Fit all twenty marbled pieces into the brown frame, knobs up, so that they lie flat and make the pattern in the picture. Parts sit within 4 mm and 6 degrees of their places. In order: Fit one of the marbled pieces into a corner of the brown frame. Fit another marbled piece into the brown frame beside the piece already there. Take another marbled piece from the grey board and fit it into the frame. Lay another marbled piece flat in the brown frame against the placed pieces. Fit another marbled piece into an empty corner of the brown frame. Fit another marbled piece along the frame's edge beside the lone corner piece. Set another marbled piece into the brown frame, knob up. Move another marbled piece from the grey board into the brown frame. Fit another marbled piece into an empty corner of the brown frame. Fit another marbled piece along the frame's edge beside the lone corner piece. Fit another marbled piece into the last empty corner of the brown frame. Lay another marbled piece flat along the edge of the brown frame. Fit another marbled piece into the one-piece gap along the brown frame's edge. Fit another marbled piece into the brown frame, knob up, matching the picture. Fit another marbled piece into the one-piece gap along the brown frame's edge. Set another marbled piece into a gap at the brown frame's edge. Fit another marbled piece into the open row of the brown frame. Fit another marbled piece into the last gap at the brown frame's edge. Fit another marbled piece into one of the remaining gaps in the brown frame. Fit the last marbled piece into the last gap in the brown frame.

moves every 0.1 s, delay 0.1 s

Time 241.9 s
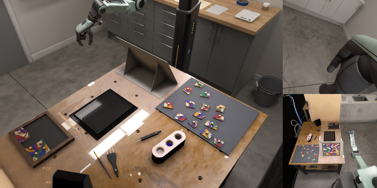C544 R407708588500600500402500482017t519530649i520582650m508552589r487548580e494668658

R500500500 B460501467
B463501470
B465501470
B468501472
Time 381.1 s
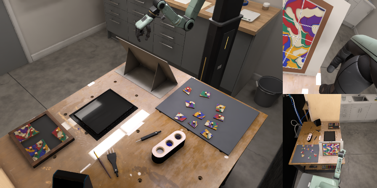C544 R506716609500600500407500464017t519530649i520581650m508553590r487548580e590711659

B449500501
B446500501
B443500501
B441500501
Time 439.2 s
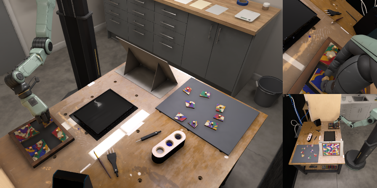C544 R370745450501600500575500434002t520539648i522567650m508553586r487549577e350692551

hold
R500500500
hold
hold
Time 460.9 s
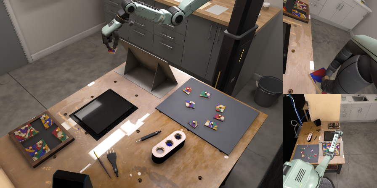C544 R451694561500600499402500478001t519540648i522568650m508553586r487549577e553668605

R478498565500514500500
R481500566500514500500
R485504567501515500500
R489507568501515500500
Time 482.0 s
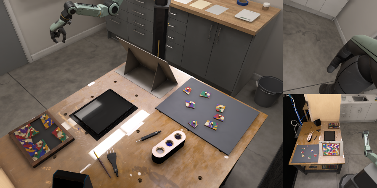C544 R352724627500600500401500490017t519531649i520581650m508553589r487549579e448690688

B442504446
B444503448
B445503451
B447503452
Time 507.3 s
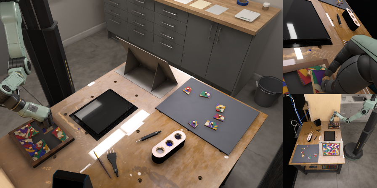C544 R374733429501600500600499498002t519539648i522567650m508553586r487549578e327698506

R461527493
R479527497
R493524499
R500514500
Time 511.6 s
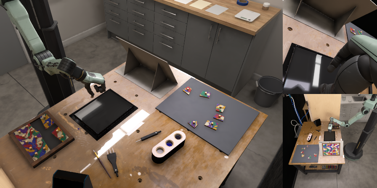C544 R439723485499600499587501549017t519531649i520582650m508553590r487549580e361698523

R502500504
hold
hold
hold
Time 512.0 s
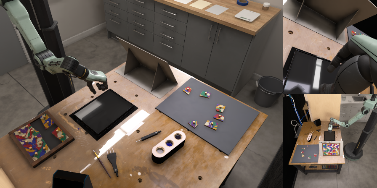C544 R440723486500600500587500549017t519531649i520582650m508553590r487549580e361698523

B499500499
R500499500 B496500496
B493500494
B491500492
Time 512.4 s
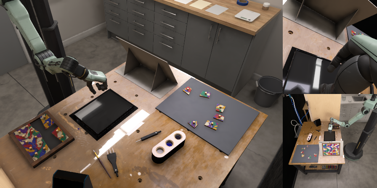C544 R439722486500600500588500548017t519531649i520582650m508553590r487549580e360698525

B488500489
B485500487
B483500485
B480500482
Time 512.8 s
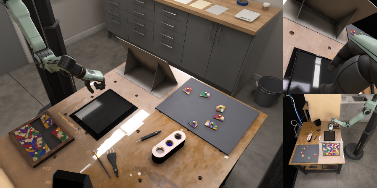C544 R436722488500600500590500545017t519531649i520582650m508553590r487549580e358698529

B477500480
R499500500 B475501478
B472501475
B470501475
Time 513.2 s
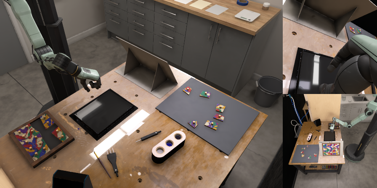C544 R429722490500600500592500538017t519531649i520582650m508553590r487549580e355698538

B468501473
B465501470
B462501468
B461501466
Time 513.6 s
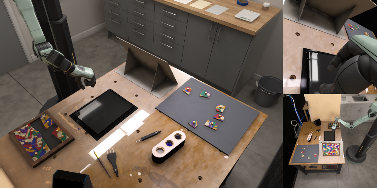C544 R421723496500600500596500529017t519531649i520582650m508553590r487549580e351698550

B459501463
B456502461
B454502460
B453502460
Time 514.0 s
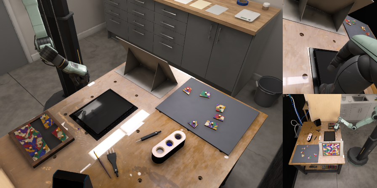C544 R411722503500600500598500517017t519531649i520582650m508553590r487549580e349698565

B451502458
R500500500 B448502456
B447502454
B446503452
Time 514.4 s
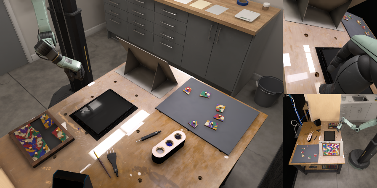C544 R401722514500600500600500504017t519531649i520582650m508553590r487549580e348698584

B444503450
B442503451
B441503450
B440503449
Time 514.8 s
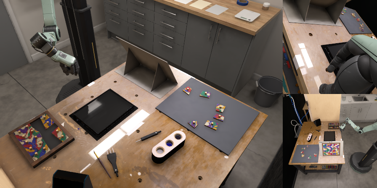C544 R391722527500600500599500488017t519531649i520582650m508553590r487549580e350698605

B439503447
B438503446
B436504445
R500500500 B435504444
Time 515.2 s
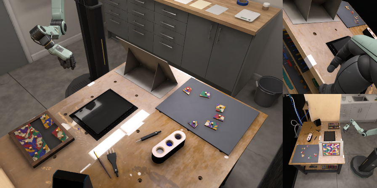C544 R383723543500600500596500471017t519531649i520582650m508553590r487549580e356698627

B435504445
B435504444
B434504444
B434504444
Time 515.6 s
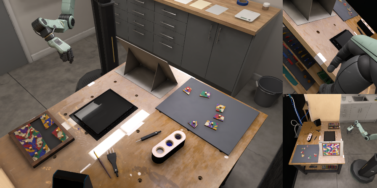C544 R378722561500600500589500454017t519531649i520582650m508553590r487549580e366698648

B434504443
B433504443
B433504443
B433504442
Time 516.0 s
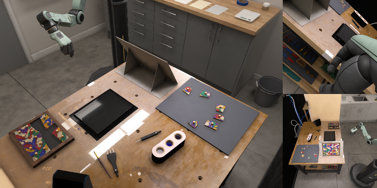C544 R377722580500600500579500439017t519531649i520582650m508553590r487549580e381698668

B433504442
B434504443
B434504444
B434504445
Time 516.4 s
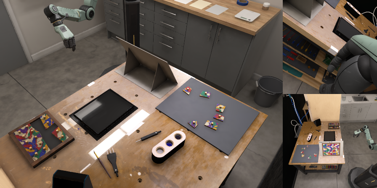C544 R378722599500600500566500425017t519531649i520582650m508553590r487549580e398698685

B435504446
B436504447
B437503448
B437503448
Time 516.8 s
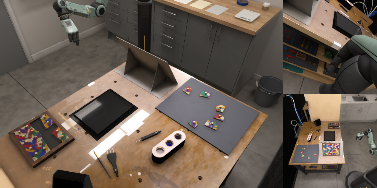C544 R383722617500600500552500414017t519531649i520582650m508553590r487549580e418698697

B438503448
B440503449
B441503450
B442503452
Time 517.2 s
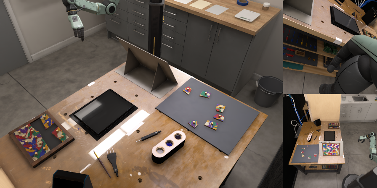C544 R391722633500600500537500407017t519531649i520582650m508553590r487549580e439698706

B443503453
B445503455
B447502456
B449502458
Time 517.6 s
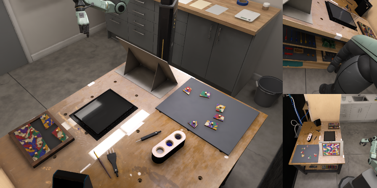C544 R400722646500600500522500402017t519531649i520582650m508553590r487549580e459698711

B450502458
B452502460
R500500499 B454502462
B455502464
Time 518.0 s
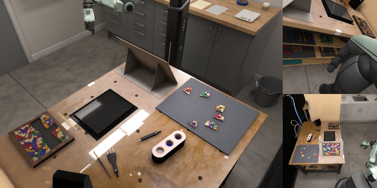C544 R409722656500600500509500400017t519531649i520582650m508553590r487549580e476698712

B457501466
B460501468
B462501468
B464501470
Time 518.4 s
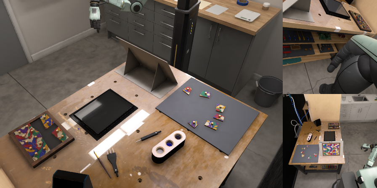C544 R418722663500600500498500400017t519531649i520582650m508553590r487549580e491698712

R500500500 B467501472
B469501474
B471500477
B474500480
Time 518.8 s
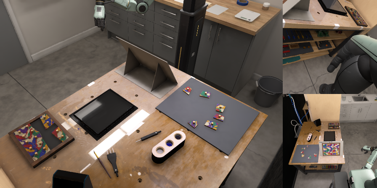C544 R426722667500600500489500401017t519531649i520582650m508553590r487549580e503698710

B477500480
B479500481
R500500500 B481500483
B484500485
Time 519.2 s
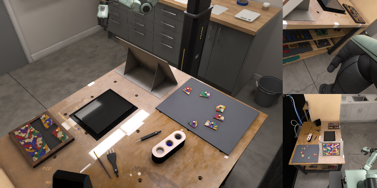C544 R431722670500600500483500401017t519531649i520582650m508553590r487549580e510698708

B487500487
B489500489
B492500492
B495500494
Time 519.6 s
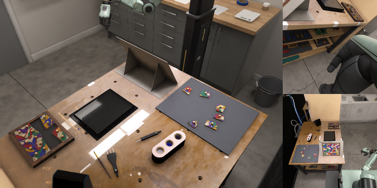C544 R434722671500600500481500402017t519531649i520582650m508553590r487549580e514698707

hold
hold
B500500500
B497500500
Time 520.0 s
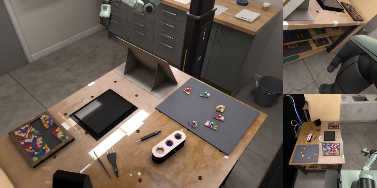C544 R434722672500600500480500402017t519531649i520582650m508553590r487549580e515698707

B491500500
B483500499
B475500499
B467500500
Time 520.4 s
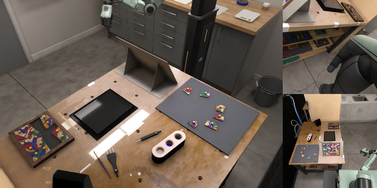C544 R439723668500600500479500402017t519531649i520582650m508553590r487549580e520698703

B460500500
B454500499
B449500498
B445500498
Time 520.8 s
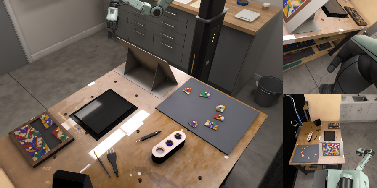C544 R453723654500600500479500402017t519531649i520582650m508553590r487549580e534698689

B442500497
B440500496
B439500496
B440500497
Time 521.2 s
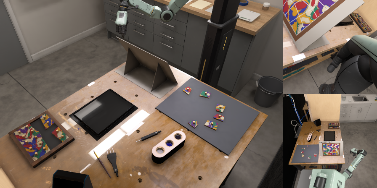C544 R472722637500600500478500402017t519531649i520582650m508553590r487549580e553698670

B443500497
B446500496
B450500496
B455500497
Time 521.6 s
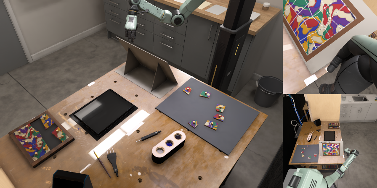C544 R489722621500600500477500403017t519531649i520582650m508553590r487549580e570698654

B462500498
B469500498
B477500499
B485500499
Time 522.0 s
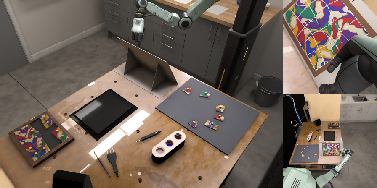C544 R499722611500600500477500403017t519531649i520582650m508553590r487549580e580698644

B493500500
hold
hold
hold
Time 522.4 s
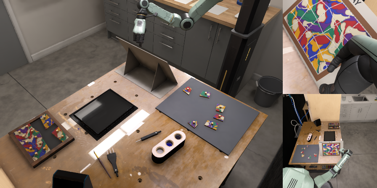C544 R500723610500600500477500403017t519531649i520582650m508553590r487549580e582698642

hold
hold
R508499489500498500500
R516498476500496500500
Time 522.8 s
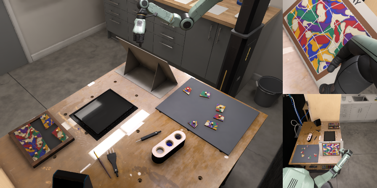C544 R501722608500600500478500403017t519531649i520582650m508553590r487549580e582698642

R526497463500495500500
R534496454500493500500
R539497451500492500500
R540497452500492499500
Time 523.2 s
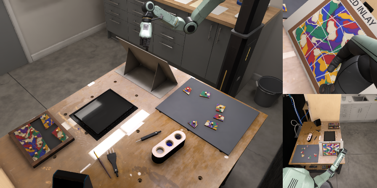C544 R515721589499600501488500401017t519531649i520582650m508553590r487549580e589703633

R540498454500492499500
R540499454499492499500
R541500454499492499500
R542500454499492499500
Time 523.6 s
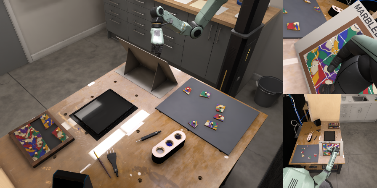C544 R534720568500600501500501400017t519531649i520582650m508553590r487549580e597707625

R542501454499491500500
R542503455499491500500
R541504455500492499500
R540504453500493499500
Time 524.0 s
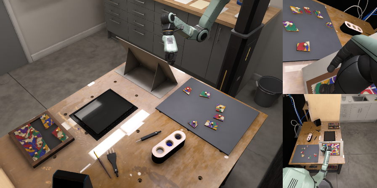C544 R552721548499600501513501401017t519531649i520582650m508553590r487549580e605709617

R539505452499493500500
R538507452499492500500
R537508451499492499500
R535508450499493499500
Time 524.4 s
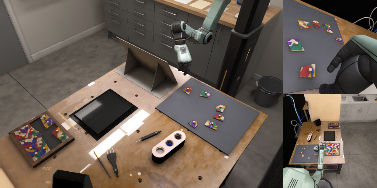C544 R570724526500600501525501403017t519531649i520582650m508553590r487549580e610708607

R534509450499494500500
R533510449498494500500
R533510449498494500500
R532510449499495500500
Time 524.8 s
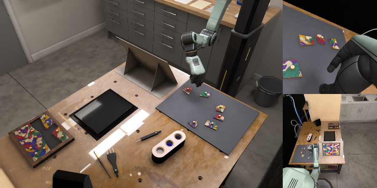C544 R585729503500600501534501406017t519531649i520582650m508553590r487549580e614703595

R532511449499495500500
R532511449498494500500
R532511450498495500500
R531511452499495500500
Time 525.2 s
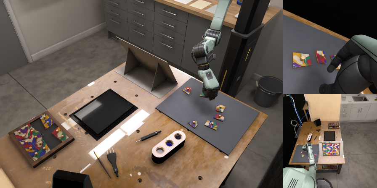C544 R600734480500600501542501409017t519531649i520582650m508553590r487549580e618695581

R529512457498495500500
R526513463498496500500
R517516475
R508517486498499501500
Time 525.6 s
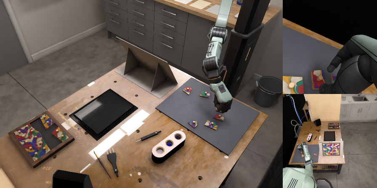C544 R611740464500600501548501412017t519531649i520582650m508553590r487549580e621684569

R503512495
hold
R498501500
hold
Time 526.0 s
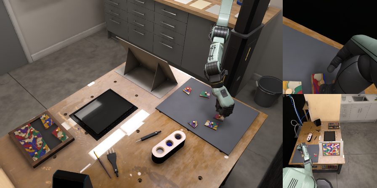C544 R612744463500600500548500412017t519531649i520582650m508553590r487549580e621683568

hold
R499506500
R499512500t500504500i500496500
R499512500
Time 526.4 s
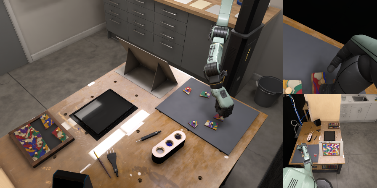C544 R612746462500600500548500412016t519532649i520581650m508553590r487549580e621682568

R500511500t500504500i501496500
R500508500t500504500i501496500
R500504501t500504500i501496500
R500502501t500504500i500496500
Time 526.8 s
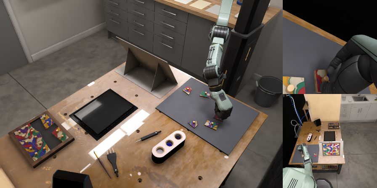C544 R612750462500600500548500412008t520537649i521576650m508553590r487549580e621682567

Rt500504500i500496500
Rt500504500i500496500
Rt500504500i501496500
Rt500504500i501496500
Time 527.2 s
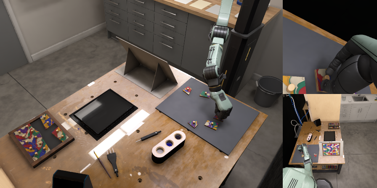C544 R612750462500600500548500412001t520542649i521571650m508553590r487549580e621682567

R500499500t499502500i500496500
R500494500t500501499i500499499m500500499r500500499
R500488500i500499499m500500498r500500498
R501482500t501502499m500500497
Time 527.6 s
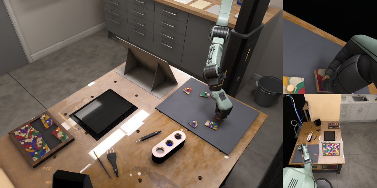C544 R612748462500600500548500412001t519542649i522571650m508553589r487549579e621683568

R501478500r500500498
R500484500
hold
hold
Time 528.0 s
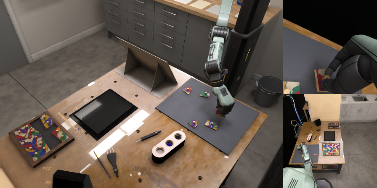C544 R612741462499600500548500412001t520542648i522571650m508553587r487549577e621683568

Rt500501500
hold
hold
hold
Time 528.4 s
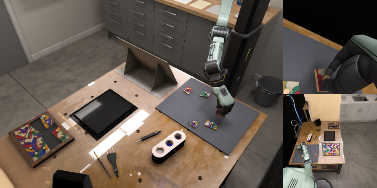C544 R612741462500600500548500412001t520542649i522571650m508553587r487549577e621683568

R501500500m500500499
hold
hold
hold
R497493506500503500500
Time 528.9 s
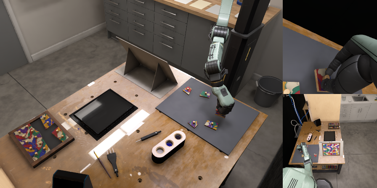C544 R612741462500600500548500412001t520542649i522571650m508553586r487549577e621683568

R494488513500506500500
R489486520500509500500
R485486526501512500500
R482486532501514500500
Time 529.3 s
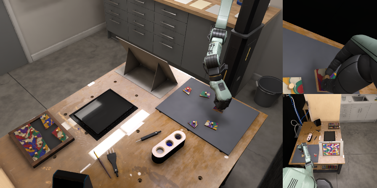C544 R607735471499600500536500407001t520542649i522571650m508553586r487549577e622692577

R479486536500516500500
R476486539501518499500
R473486543501520499500
R470486546501522500500
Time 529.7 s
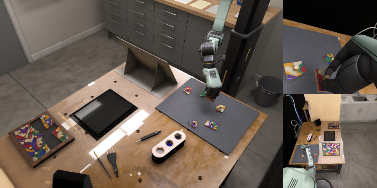C544 R597729488500600499509499400001t520542649i522571650m508553586r487549577e622703591

R467486548501524500500
R466487549501525500500
R465488549502525500500
R463489548502525500500
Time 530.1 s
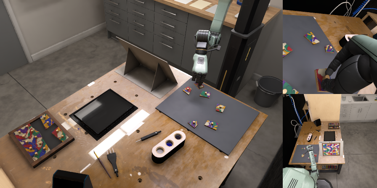C544 R582723510500600499471499404001t520542649i522571650m508553586r487549577e623711604

R461490548502525500500
R461492547501526500500
R460493546501526500500
R458494545502526500500
